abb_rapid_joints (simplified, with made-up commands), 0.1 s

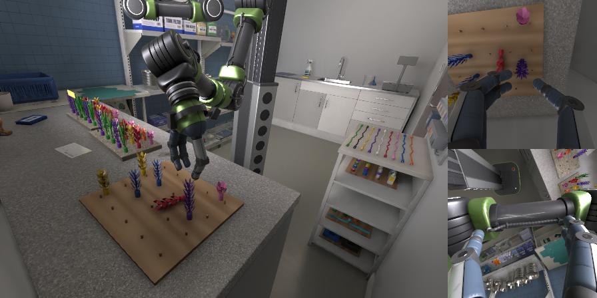R joints 0 79 129 0 111 0, 258 -221 1550, 0 0 -100, 100 0 0, 126, tips 0 -75 146, 12 74 147, -12 74 147. L joints 41 26 93 -36 -97 -127, 450 631 1073, 0 0 -100, -27 96 0, 34, tips 0 26 146, 12 -25 147, -12 -25 146. Torso joints 745. Base. Camera 558 1020 1324, -40 -80 -45, -91 41 6
T_ROB_R: MoveAbsJ [0.4,79.4,129.4,0.3,111.3,-0.2], v10, fine, tool0;
T_ROB_R: g_MoveTo 126.1;
T_ROB_R: Set_thumb [0.0,-74.8,145.6];
T_ROB_R: Set_index [11.5,73.6,146.7];
T_ROB_R: Set_middle [-11.5,73.6,146.7];
T_ROB_L: MoveAbsJ [41.5,25.9,93.0,-35.6,-97.3,-127.1], v10, fine, tool0;
T_ROB_L: g_MoveTo 33.9;
T_ROB_L: Set_thumb [0.0,26.2,145.8];
T_ROB_L: Set_index [11.5,-25.1,146.6];
T_ROB_L: Set_middle [-11.5,-24.6,146.4];
Set_torso [745.1];
Set_base [0.0,0.0,0.0];

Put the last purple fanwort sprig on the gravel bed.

T_ROB_L: MoveAbsJ [41.4,25.1,92.4,-35.5,-96.1,-126.2], v80, fine, tool0;
T_ROB_L: g_MoveTo 33.5;
T_ROB_L: Set_thumb [0.0,26.0,145.0];
T_ROB_L: Set_index [11.5,-25.2,146.3];
T_ROB_L: Set_middle [-11.5,-24.5,146.3];
Set_base [0.0,-0.1,0.0];
